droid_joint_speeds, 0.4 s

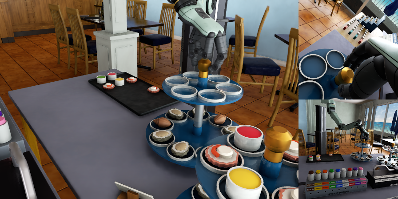R joints 32 48 63 35 -96 -63, 725 -255 295, 1 -1 -100, 77 64 0, 44, tips 19 24 148, 30 88 150, 8 87 149, -13 48 80. Torso joints 789. Base. Camera 1436 -491 517, -90 9 -43, 10 100 1

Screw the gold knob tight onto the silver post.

[-0.01, 0.44, -0.89, 0.09, -0.17, -0.98, 0.61, 0.000, 0.000, 0.000, 0.000, 0.000, 0.000, 0.000, 0.000, 0.000, 0.000, 0.000, 0.000, 0.000, 0.000, 0.000, 0.000]
